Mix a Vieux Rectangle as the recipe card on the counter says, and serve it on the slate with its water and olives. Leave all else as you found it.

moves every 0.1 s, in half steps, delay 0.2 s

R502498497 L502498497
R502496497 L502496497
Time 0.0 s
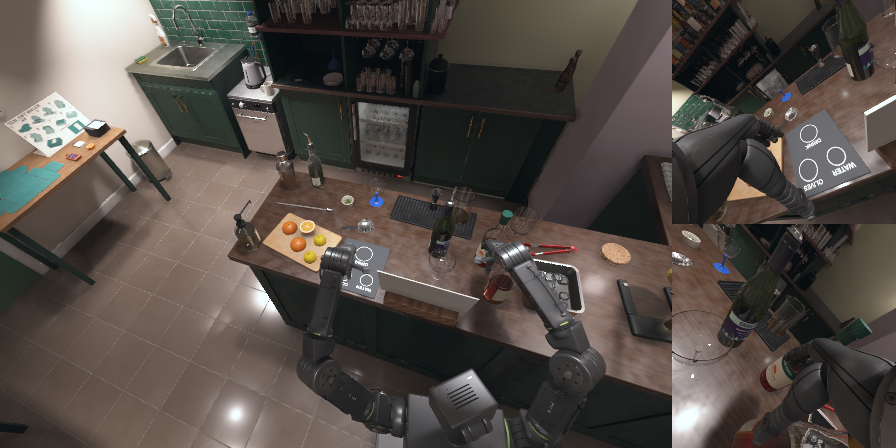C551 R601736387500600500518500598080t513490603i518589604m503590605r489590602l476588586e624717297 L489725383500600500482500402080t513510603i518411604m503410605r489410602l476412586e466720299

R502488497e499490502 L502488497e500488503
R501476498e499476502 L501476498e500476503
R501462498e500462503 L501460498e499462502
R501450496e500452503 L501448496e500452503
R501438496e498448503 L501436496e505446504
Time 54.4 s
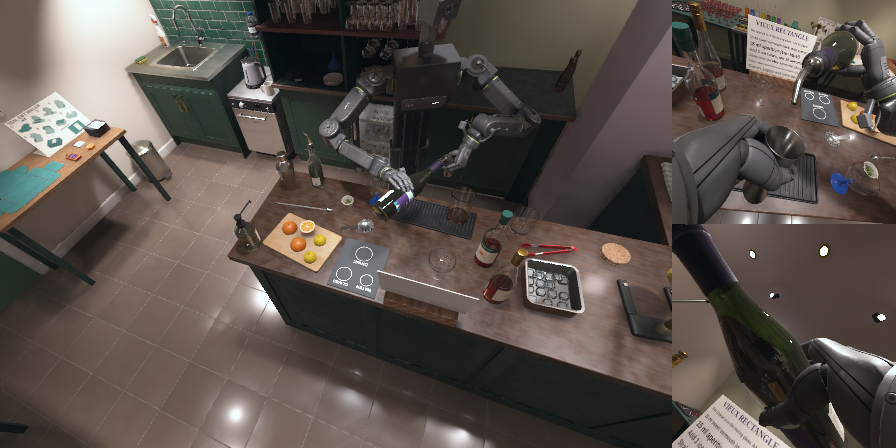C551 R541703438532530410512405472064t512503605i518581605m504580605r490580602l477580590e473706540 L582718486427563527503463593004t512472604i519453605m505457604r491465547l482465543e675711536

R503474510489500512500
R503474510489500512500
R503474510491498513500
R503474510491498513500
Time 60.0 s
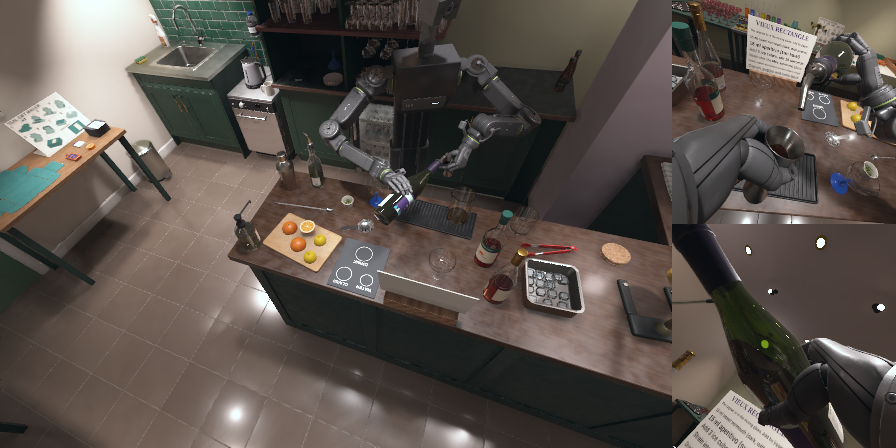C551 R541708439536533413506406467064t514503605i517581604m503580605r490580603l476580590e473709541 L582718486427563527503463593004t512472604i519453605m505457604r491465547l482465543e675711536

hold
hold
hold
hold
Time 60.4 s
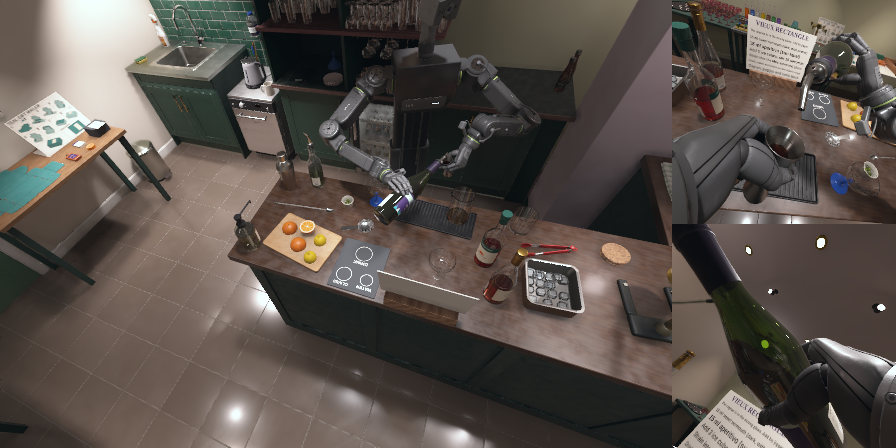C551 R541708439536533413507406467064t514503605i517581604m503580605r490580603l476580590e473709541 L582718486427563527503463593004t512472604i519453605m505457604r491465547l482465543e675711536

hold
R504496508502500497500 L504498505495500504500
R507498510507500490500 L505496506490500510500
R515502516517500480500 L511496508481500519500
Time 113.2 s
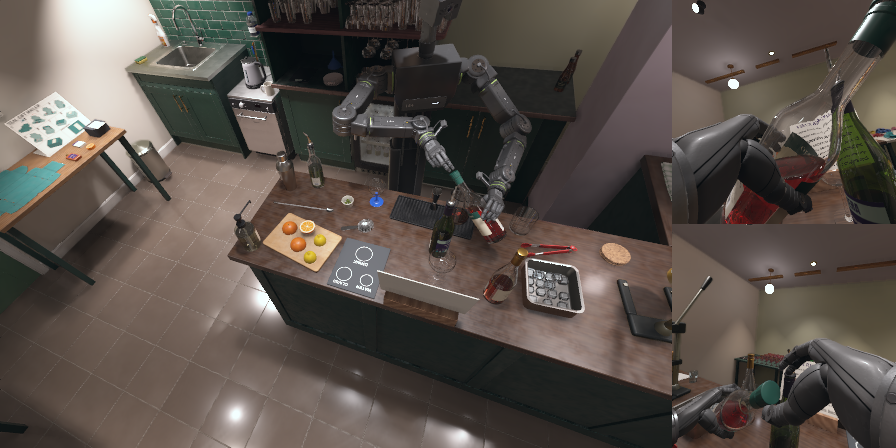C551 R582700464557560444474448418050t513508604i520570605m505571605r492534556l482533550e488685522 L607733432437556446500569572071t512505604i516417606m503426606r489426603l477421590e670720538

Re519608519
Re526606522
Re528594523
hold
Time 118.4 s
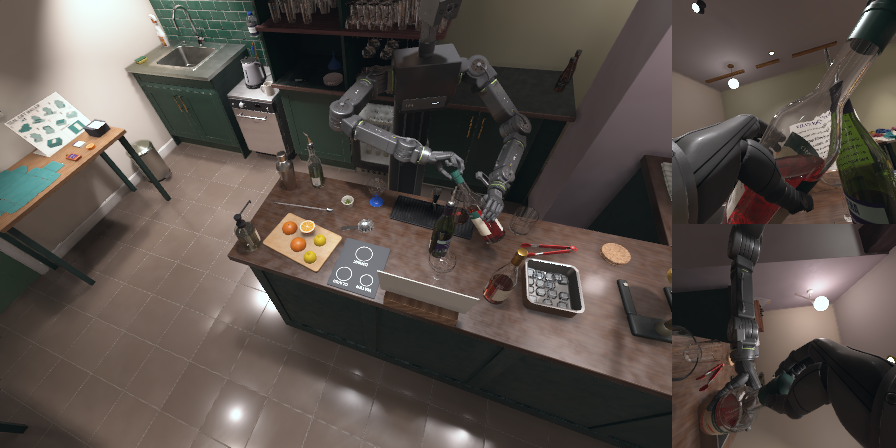C551 R586705460553562442585468543022t515520605i519554605m504557606r491536547l482535543e489671522 L607733432437556446500569572071t514505604i516417606m503426607r489426603l477421590e670720538

R494498505427414580500
R495496504427414580500
R495496504428414582500
R495494504434424573500 Lt501441490i501532501r500507500
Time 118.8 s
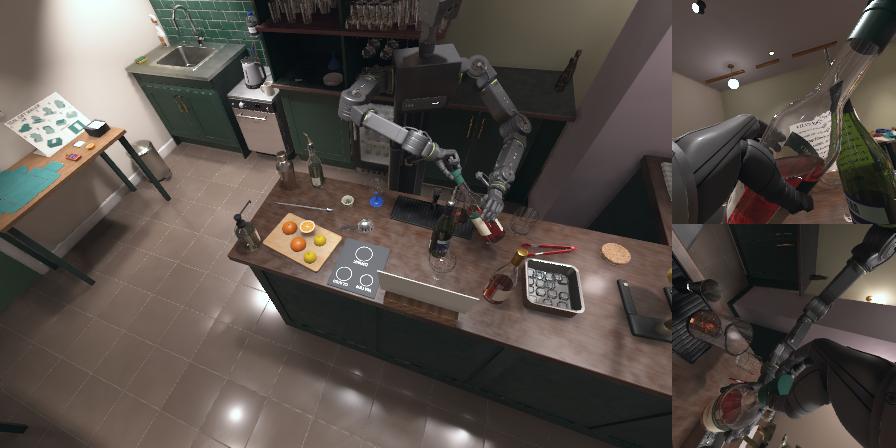C551 R585706459553561442552530580022t514520605i519554605m504557606r491536547l482535543e502660519 L607733432437556446500569572071t514505604i516417606m503426607r489426603l477421590e670721538

R496494505447438560500
R496496505465460539500t498532487m501482492
R495498506482478521500
hold
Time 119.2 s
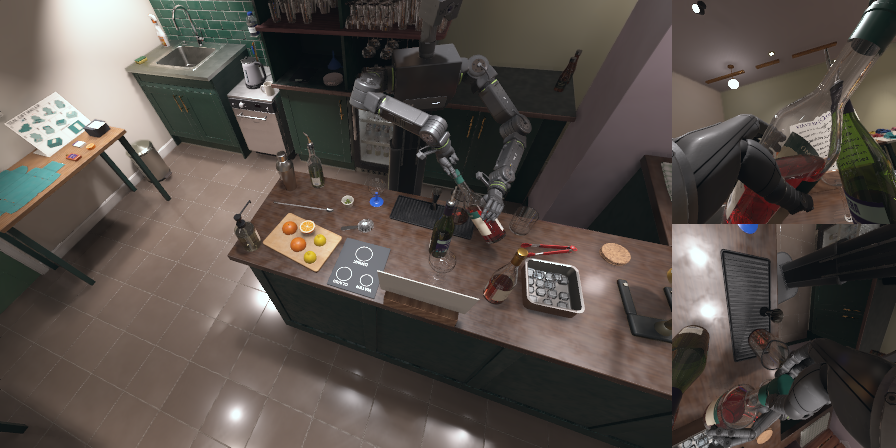C551 R585705459553562442498569572022t514520605i519554605m504557606r491536547l482535543e511651519 L607733432436556446500569572071t514505604i517417606m504426607r489426603l477421590e670721538

hold
hold
R498496506
hold
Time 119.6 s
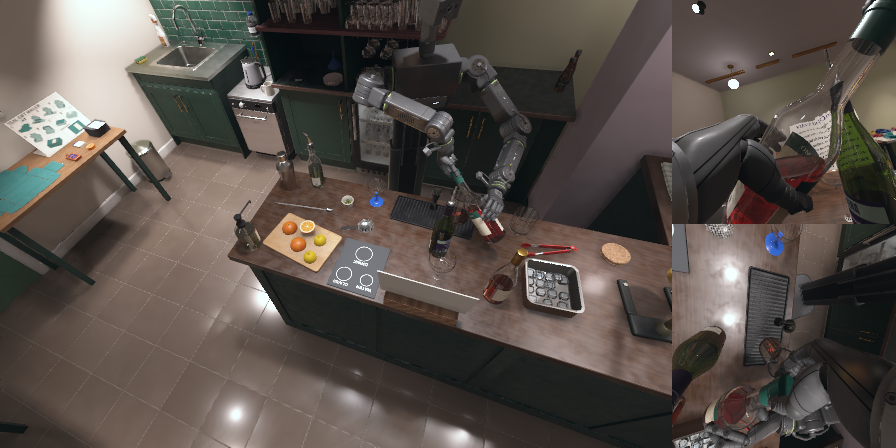C551 R585706459552563443489572569023t511520604i519553605m505558606r491536547l482535543e512650519 L607733432436556446500569572071t513505604i517417606m504426607r489426604l477421590e670721538

hold
Rt501519495i499492498m500489496
Rt500502500i500499500m500499500
Rt500499500i500501500m500501500
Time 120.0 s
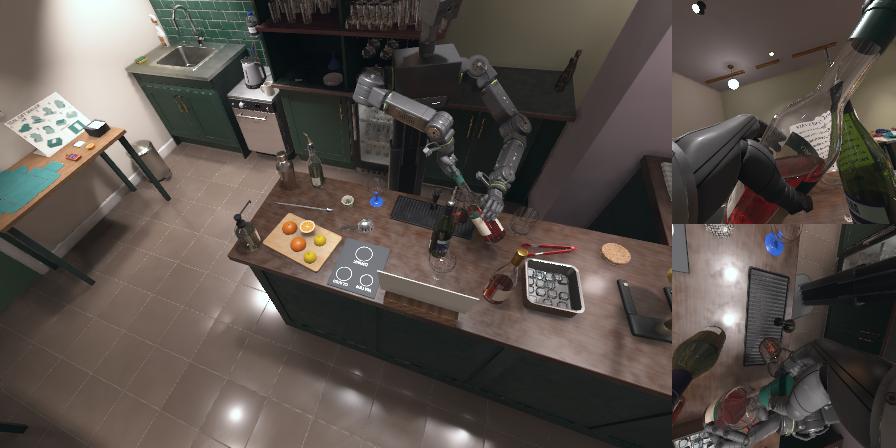C551 R585705459552563443489572569023t510520604i520553605m505558606r491536547l482535543e512650519 L607733432436556446500569572071t513505604i517417606m504426607r489426604l477421590e670721538

Rt500499500i500501500m500501500
Rt500499500i500502500m500502500 L499494504500500497500
Rt500498500i499502500m500502500 Lt500441490i500532501
Rt501494499i499509499m500507499r500500501l500499501
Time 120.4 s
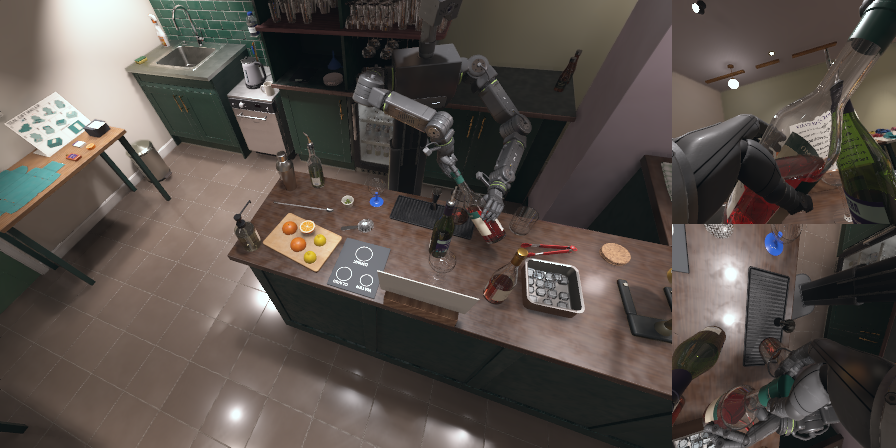C551 R585705459552563443489572569028t511517605i520555606m505560606r491536547l482535543e512650519 L607733432436556447500569572071t513505604i517417606m504426607r489426604l477421590e670720538

Rt501494499i499512499m500507499r500498505l501498503
Ri500511499m500505499r500499504l500499503
Rt501499500i501504500l501499505
R496498505501504496500r501498503
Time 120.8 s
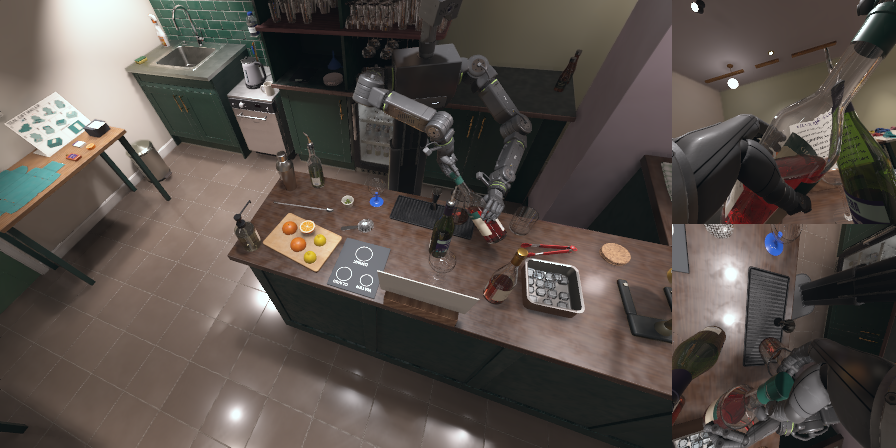C551 R585705459552563443489572569041t511512604i519566605m505566606r491535550l482534544e512650519 L607733432437556447500569572070t511505604i517417606m503426607r489425604l477421590e670720538

R495498506504510491500i500498501m500499500
R494500508515522479500r500499503l500499502
R494500508529538467500i500499500l500500501
R496500509541550453500l500500501
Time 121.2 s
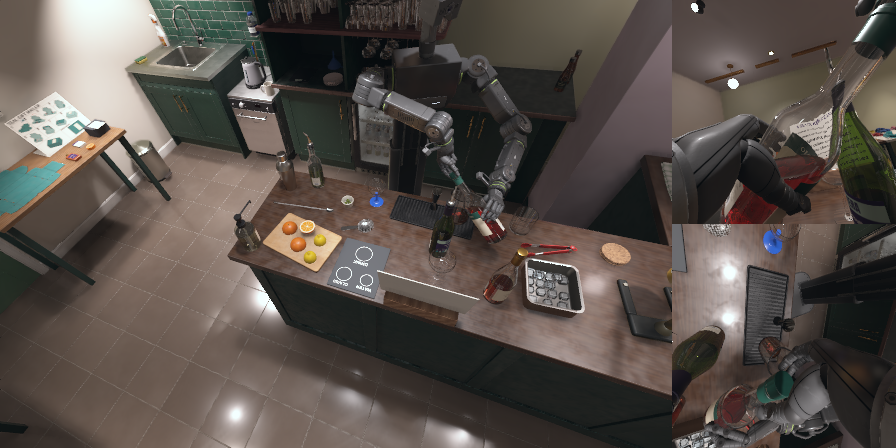C551 R585705459552562442493571570042t512512604i520567605m505567605r492533553l482533549e511651519 L607733432437556447500569572070t511505604i517417606m503426607r489425604l477421590e670720538

R496500509548558448500r500501501
R497500510550558445500
R499498509550558445500 Lt504441491i500532501
R500498510551558443500 L498492506
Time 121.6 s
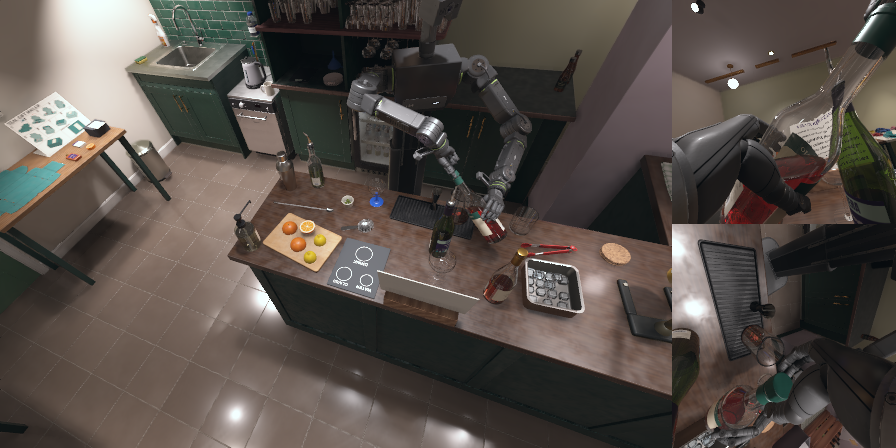C551 R585706460552562441531550581042t512512604i520566605m505566605r492534555l482533550e503657519 L607733432437556447500569572070t511505604i517417606m503426607r489425604l477421590e670720538

R500498510550560445500
R501498508550560445500
R500496507550560445500
R501496508550558442500
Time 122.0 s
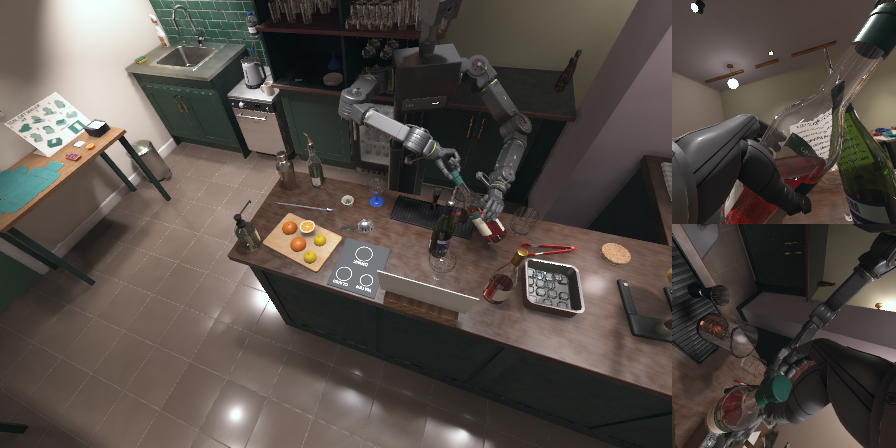C551 R585706461551563441569511572042t512512604i520566605m505566605r492534555l482533550e494665520 L607733432437556447500569572071t511505603i517417606m503426607r489425604l477421590e670720538

R501496508548558444500
R503496507548558444500
R503496507550558445500
R501494506550560445500
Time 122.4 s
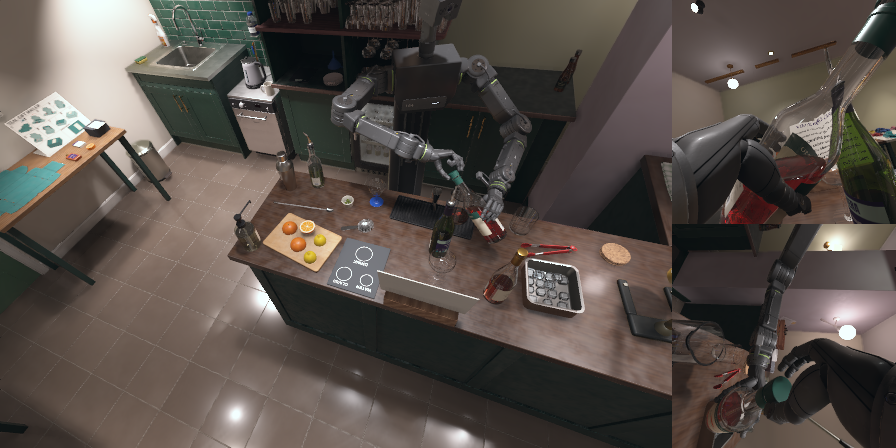C551 R585705461551563442585468541042t512512604i520566605m505566605r492534555l482533550e486673523 L607733432437556447500569572071t511505603i517417606m503426607r489426604l477421590e670720538

R501494506550560445500
R501494506550560445500 Lt505441491i500531501
R500494503548560444500
R500494503548560444500
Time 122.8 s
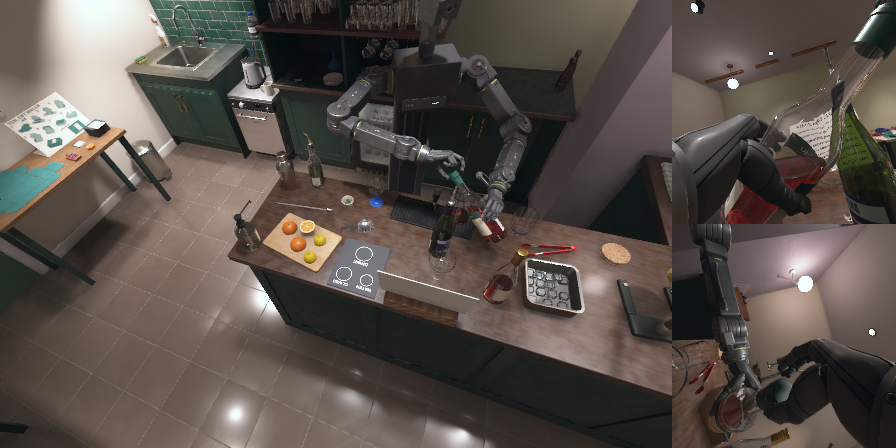C551 R586705461551563442576436498042t512512604i520566605m505566605r492534555l482533550e482683526 L607733432437556447500569572071t511505603i517417606m503426607r489426604l477421590e670720538

R500494503548560444500
R500494503550560445500
R499494502549560446500
R499494502549560446500
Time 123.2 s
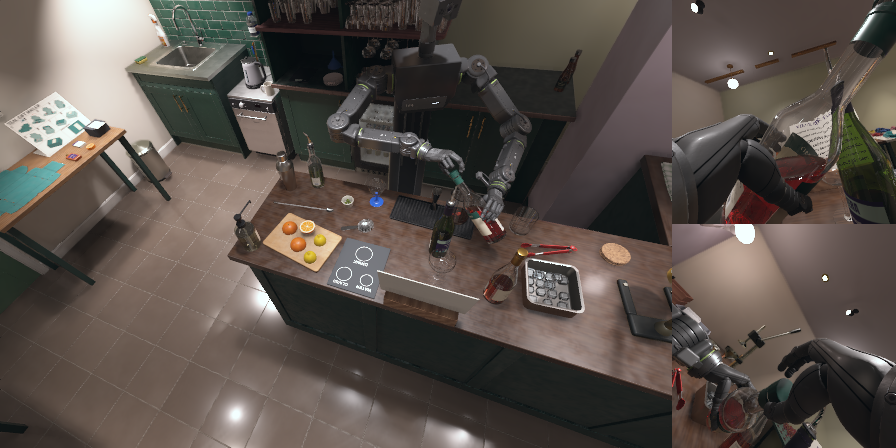C551 R586704461552563443544422455042t512512604i520566605m505566605r492534555l482533550e484697527 L607733432437556447500569572071t512505604i517417606m503426607r489426604l477421590e670720538

R499494502549560446500e559550486
R499496502545556448500t501505500i500495500m500495500
R499496502536548457500
R500496503527534470500i500495500m500495500
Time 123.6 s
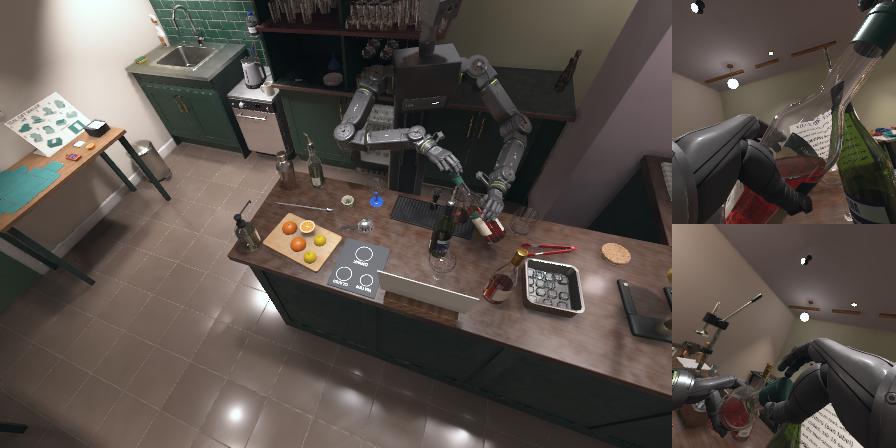C551 R586704461552563443500433425042t512512604i520566605m505566605r492534555l482533550e493706525 L607733432437556447500569572071t512505604i517417606m503426607r489426604l477421590e670720538

R500496503515520483500t500504500i500496500m500495500
Rt500504500i500496500m500495500
Ri500496500m500500499
Rt500504500i500496500m500501499
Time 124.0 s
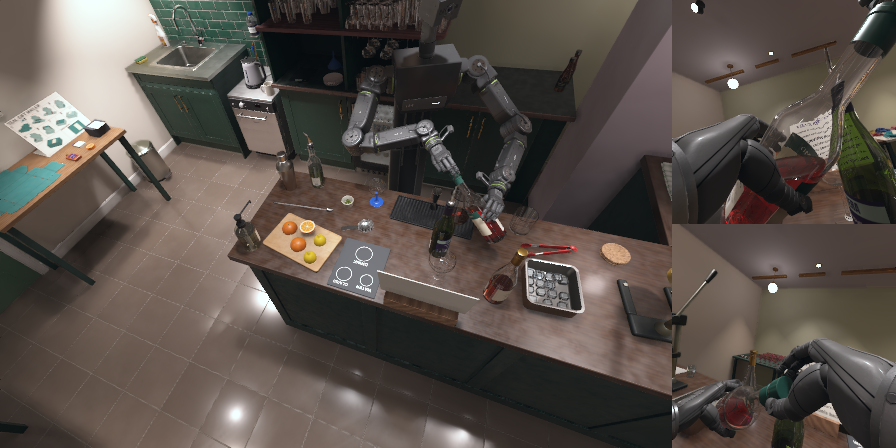C551 R586704460552563443474447419030t513518604i520560605m505560606r492534555l482533550e499710524 L607733432437556447500569572071t512505603i517417606m503426607r489426604l477421590e670720538

Rt500499500i500496500m500501500
Ri500496500
Ri500496500
Ri500496500
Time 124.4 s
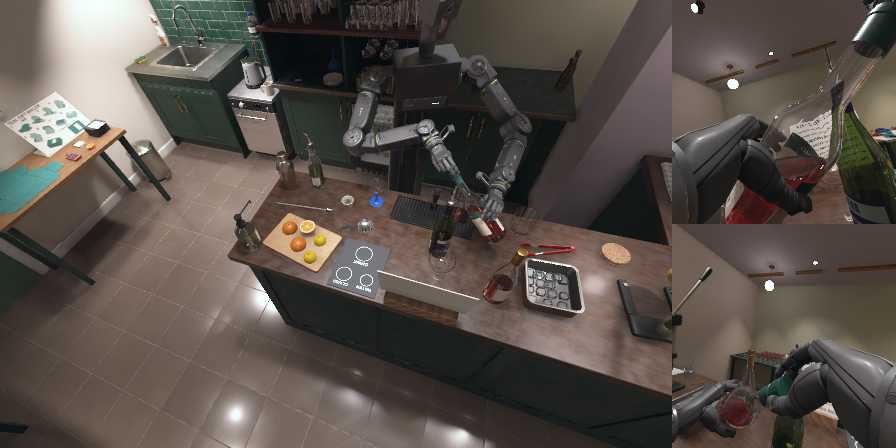C551 R586704460552563442474448419026t513519604i520555605m505561605r492534555l482533550e499710524 L607733432437556447500569572071t512505604i517417606m503426607r489426604l477421590e670720538

Ri500495500m500501500
Rt500501500i500499500m500499500
Rt500506499i499498499m500497499
Rt501510498i499497498m500494498r500500498l500500498
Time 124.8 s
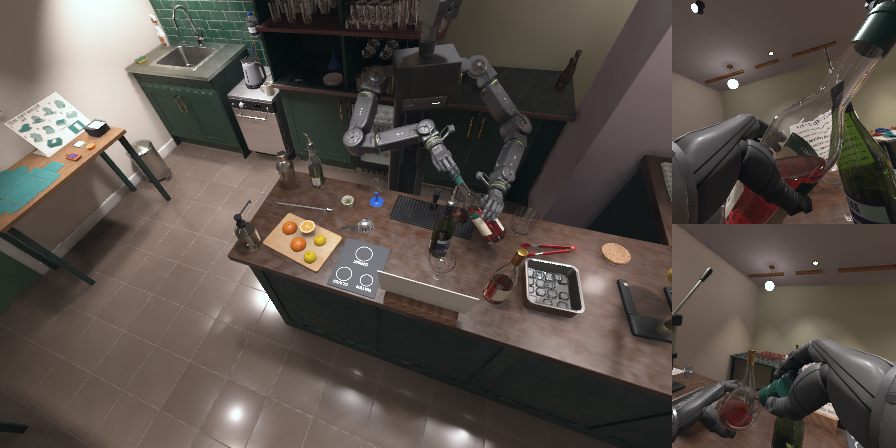C551 R586703460552563442474447419026t513518604i520551606m505561606r492534555l482533550e499710524 L607733432437556447500569572071t512505603i517418606m503426607r489426604l477421590e670720538

Rt500506499i499498499m500497499
Rt500506499i500497499m500497499r500500498
Rm500496499r500500498l501500498
Rt500507499i500496499r500500498
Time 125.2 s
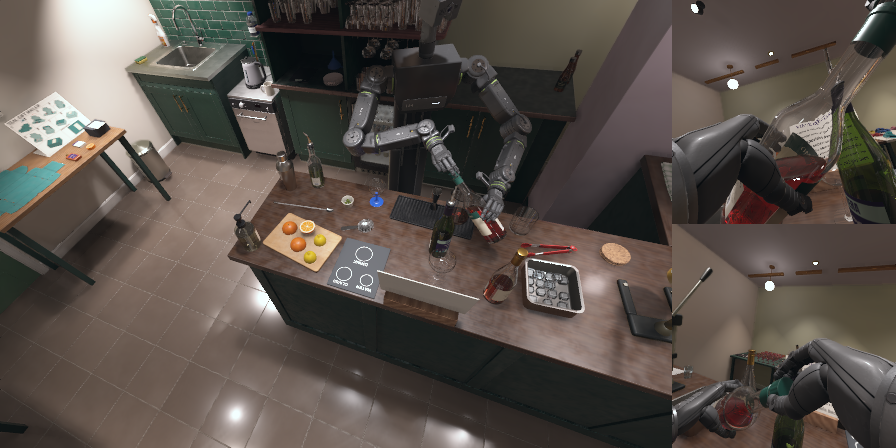C551 R587703460552563442474447419022t513521604i520551605m505560605r492534553l482533548e499710524 L607733432437556446500569572070t512505603i517418606m503426607r489426604l477421590e670720538

Rm500495499r500500498l501501498
Rr500500498l500500498
Rr500500498l500500498
hold
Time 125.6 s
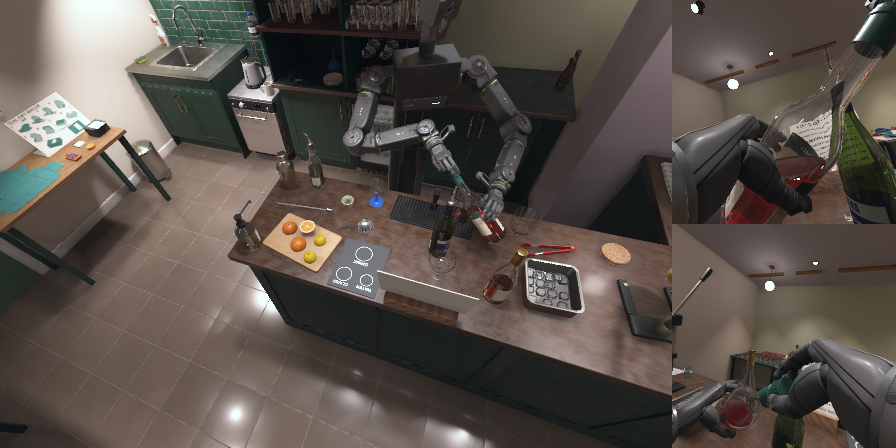C551 R587703460552563442474447419021t513521604i520551605m506559605r492534551l483534546e499710524 L607733432437556446500569572070t512505603i517418606m503426607r489426604l477421590e670720538

Rr500501498l500501498
hold
hold
R498498503496496502500
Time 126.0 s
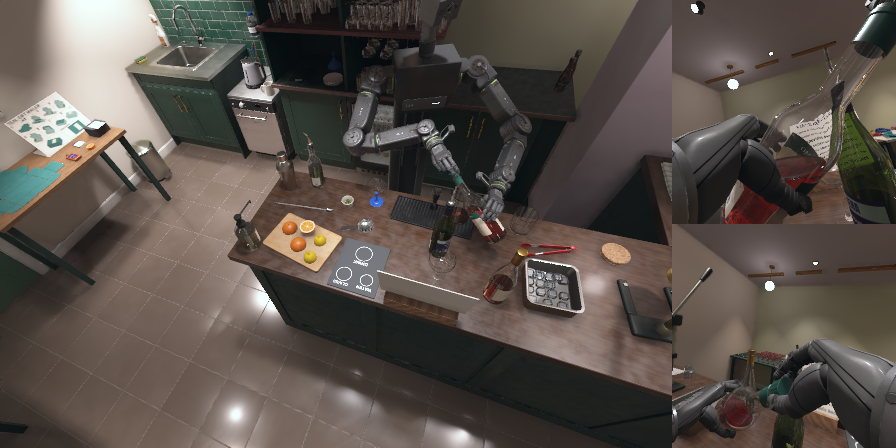C551 R587703460552563442474447419021t513521604i520550605m506559605r492534549l482534544e499710524 L607733432437556446500569572070t512505603i517418606m503426607r489426604l477421590e670720538

R502498501491492506500r499501499
R502500501484482515500
R502500504475472524500t500508498m500495498 L498494506500500500500
R498502506468464534500m500494499r500501499
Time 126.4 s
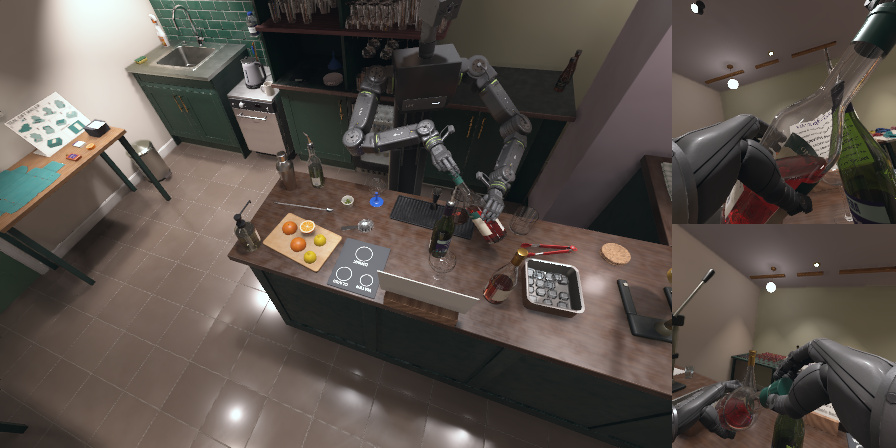C551 R587703460553562442477445420021t513521604i520550605m506559605r492535548l482534543e498709524 L607733432437556446500569572070t512505604i517418606m503426607r489426604l477421590e670720538

R497502508463458537500t500509498i499498500m500494498l500501500e453464508 Li500530501r501508499
R496502509462458539500i499497499m499494498e453460508
R496502509463456540500t499508498m499493498e458458507
R497500508463456540500t499507498i500497499e464460506 Lr500503500
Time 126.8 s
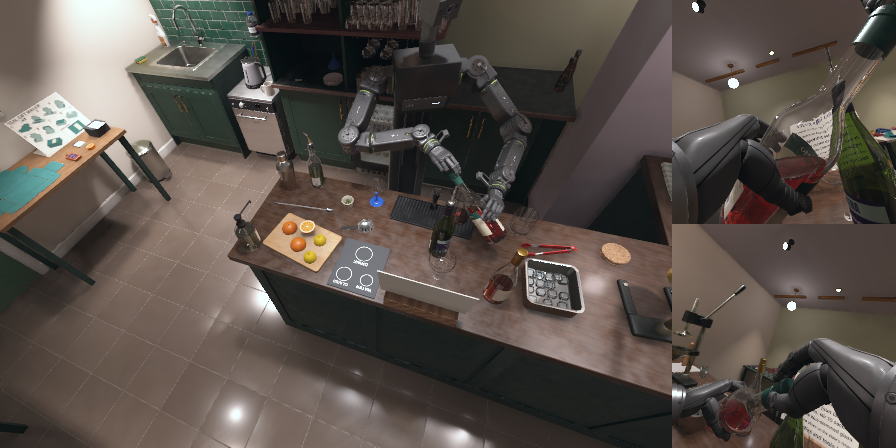C551 R587704460553562442505429429015t514525603i519547604m506558605r491536547l482535543e490704526 L607733432437556447500569572070t512505604i517418606m503426607r489426603l477421590e670720538

R495500506463456540500m500494499e470456503 Lr500499500
R495502506463456540500t499507498e473456503 Lr501503500
R494502505463456540500i500499500e477450501 Lr501507500
R493500507463458540500t499505499i500499500m500497499e485446497
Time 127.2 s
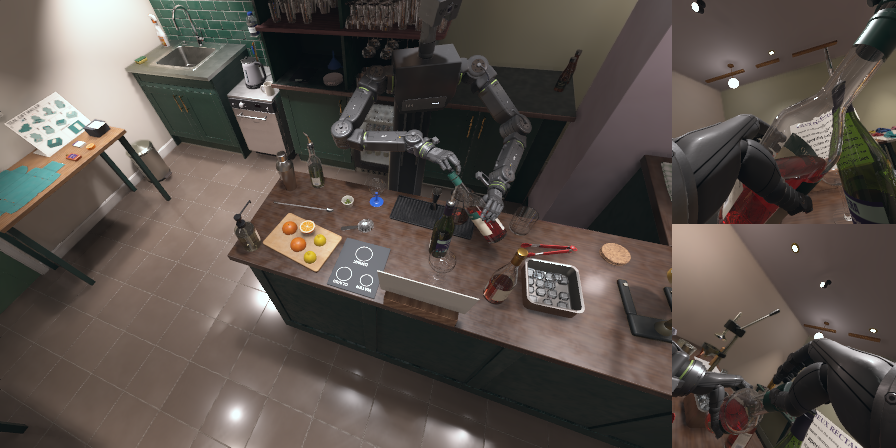C551 R587705461552562442538422450007t514529603i519544603m505554604r491536547l482535543e485698527 L607733432437556447500569573070t513505604i517417606m503426607r489425603l477421590e670720538

R494500505462458539500t499504499m500497499e488446496 Lr500505500
R494500505465458539500t499504499i500498500m500497499 Lr500503500
R494500505463456540500m500497499
R492500504463456540500
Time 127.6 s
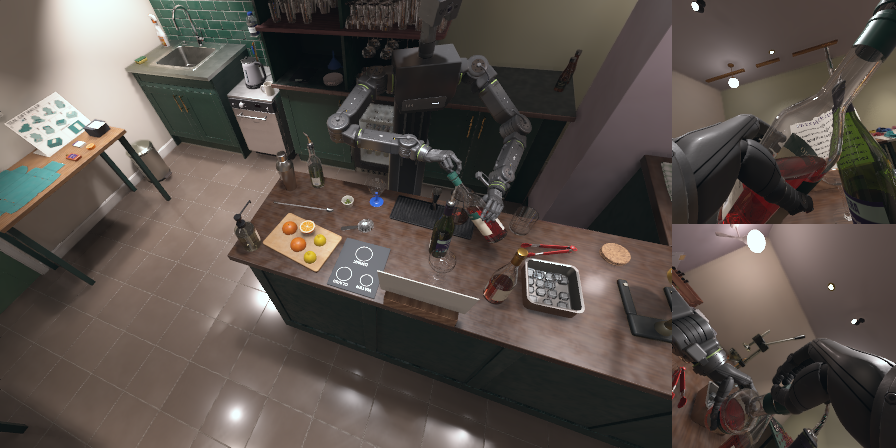C551 R587705461552562441564426479002t515533602i519543603m505551604r491536547l482535543e482689526 L607733432437556447500569573070t514505604i517417606m503427607r489426603l477421590e670720538

R492498504463456540500t498503500i499497500m500498500
R493498503463458540500m500498500
R493498503463458540500t498503499i499496499m500498500
R493498503462458542500t499504499i499495499m500497500
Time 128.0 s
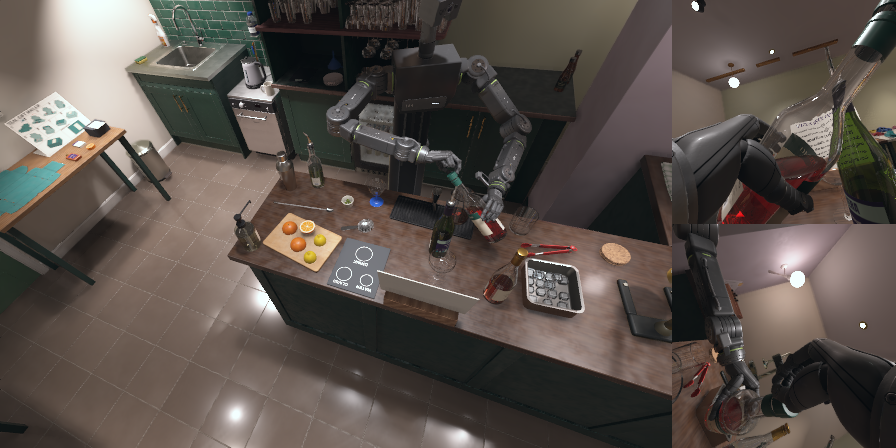C551 R586706462553562442581442512000t515535602i519543604m505549603r491536547l482535543e483680525 L607733432437556447499568573070t514505604i516417606m503427607r489426603l477421590e670720538

R493498503462456542500t498496502i501499500m500501502r500498508l501497507
R494498501468464534500t498497502i501498500m500499502 Lt500441491m502516497r501500500
Rt498499502m500498501
Rm500496500l500500502
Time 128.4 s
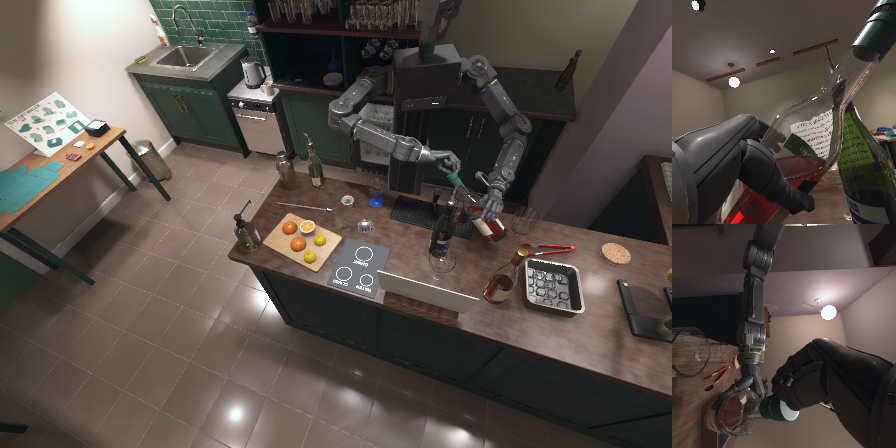C551 R585706462553562442585468542000t515535603i520543605m505547604r492535551l482533546e487673523 L607733432437557447499568573070t515505604i516417606m502427607r489426603l477421590e670720538

R496494502498498503500t497501501i499498500m500495500 Lt499441490i501530501r500506500
Ri499498500m500498501
R499496502t498502499i498495498m500499499 Lt498441490r500504500
Rt498506497i498492497m500497497r500500498l500500498 Li501531501r500498500
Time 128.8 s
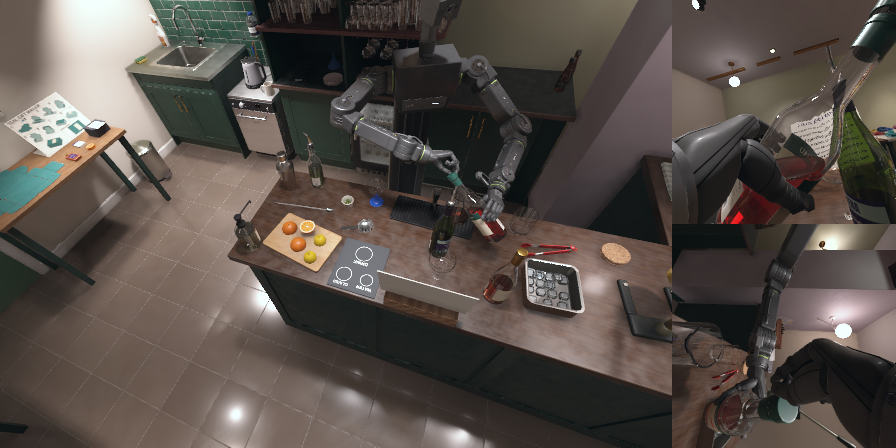C551 R585706461553562442583475549000t515536604i521544606m505544605r491534555l482533550e487672523 L607733432437557447499568573070t515505604i516417606m503427607r490427603l477421590e670720538

Rt499509496i497492497m500496497l501500498
R499498504r500500498 L499494504498500499500t498441490r500504500
Rr500500498l501501498 Lt497441491i501532501m502517497r500506499
Ri498492497r500500498l501500498
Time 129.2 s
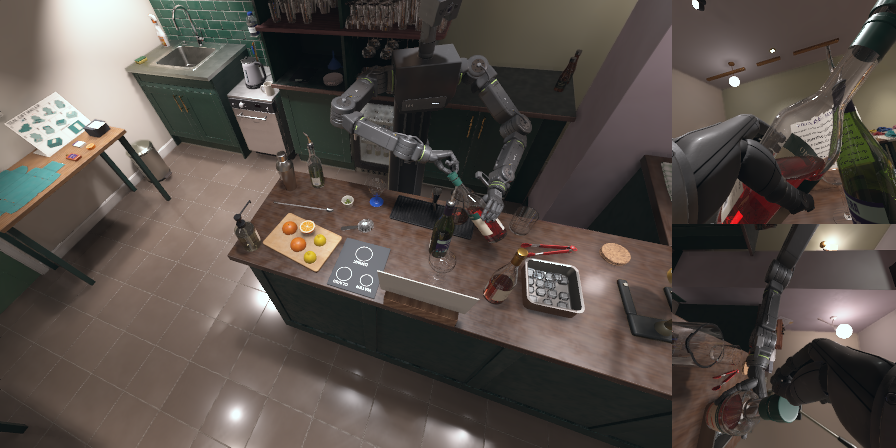C551 R585706461553562442583476549000t515538603i520544606m505543604r492534553l482533548e488672522 L607733432437557447499568573070t515505604i516417606m503427607r489425603l477421590e670720538

R496496505r500500498l500500498 Lt498441490i501532500r500496499
Rr500500498l500500498
Rr500500498l500500498
Rr500500498 Lt498442490r500504500
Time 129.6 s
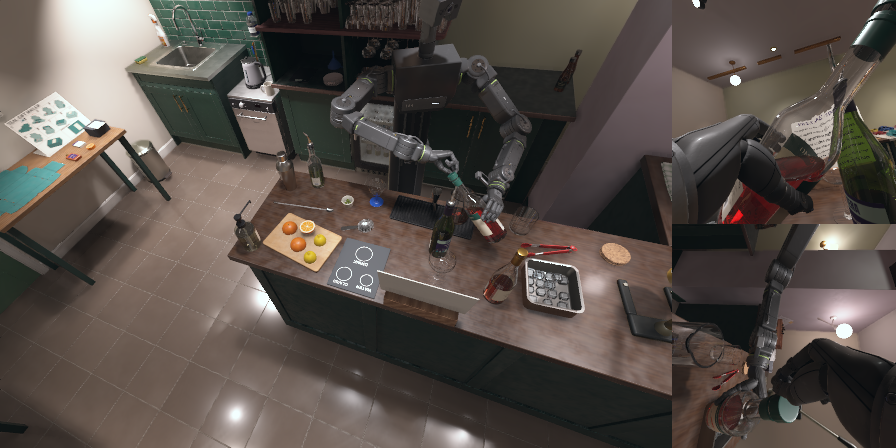C551 R585706462552562442584476549000t514538603i520544606m505543604r492534551l483533546e487672523 L607733432438557447498567574070t513505604i516417606m503427607r489425602l477421590e670720538

Rr500501498l500501498 Lr500508500
Rr500501498 Lr500504500
Lt498441490m501518496r500496500
Rr500501499l500501499
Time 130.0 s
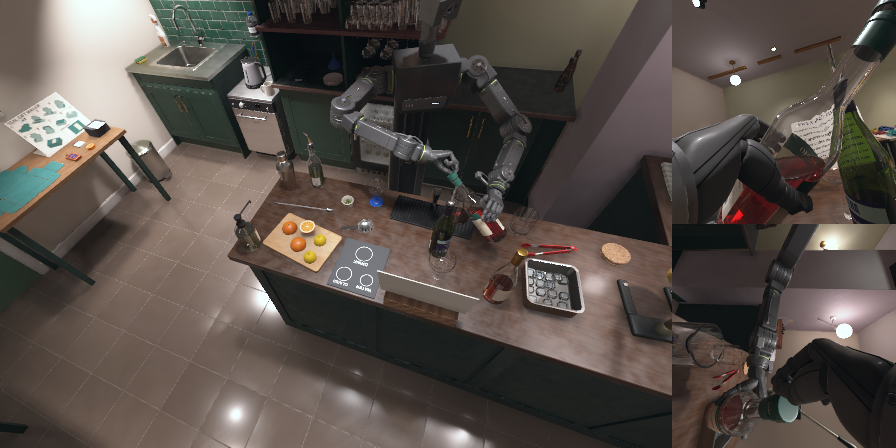C551 R585706462552562442584476549000t514538603i520544606m505543604r492535549l482533544e487672523 L607733432438557447498567574070t513505604i516417606m503427607r489426602l477421590e670720538

hold
Lr501508500
L500494507497502498500
Lt498441490r500505500
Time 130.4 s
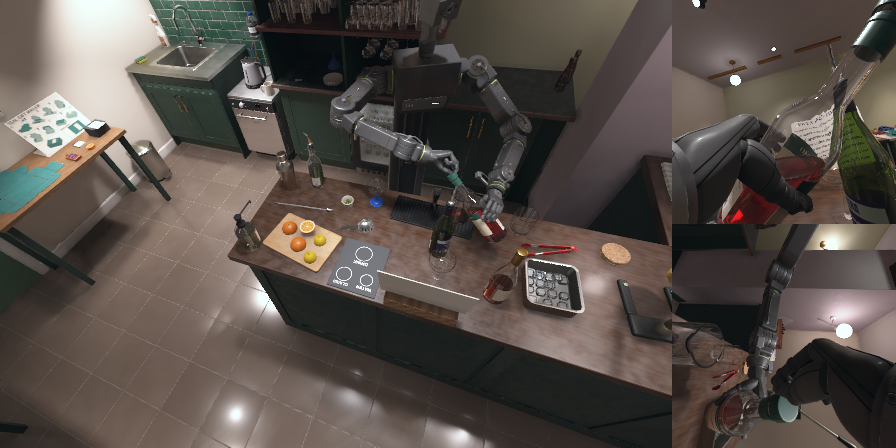C551 R585706462552562442584476549000t514538603i520544606m505543604r492536547l482535543e487672523 L607733432438557447498567574070t513505604i516417606m503427607r489422602l477421590e670720538

Li501532500r500496500
hold
hold
Lr500508500
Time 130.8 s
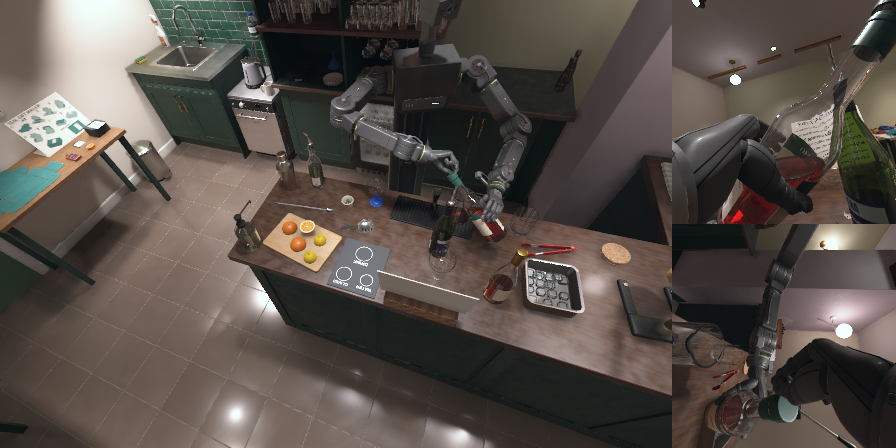C551 R585706462552562442584475549000t514538603i520544606m505543604r492536547l482535543e487672523 L607733432438557447498567574070t513505604i516417606m503427607r490424602l477421590e670720538

hold
Lr500505500
Lr500496500
hold
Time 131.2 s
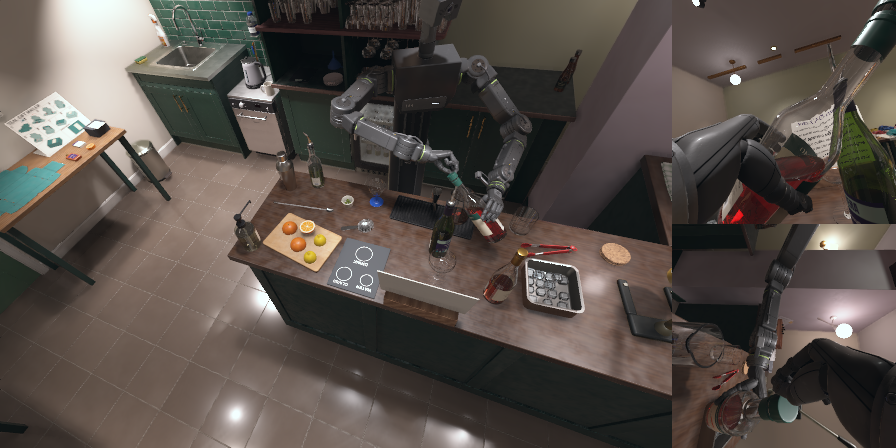C551 R585706462552562442584475549000t514538603i520544606m505543604r492536547l482535543e487672523 L607733432438557447498567574070t513505604i516417606m503427607r490426603l477421590e670720538

hold
Lr500508500
hold
hold
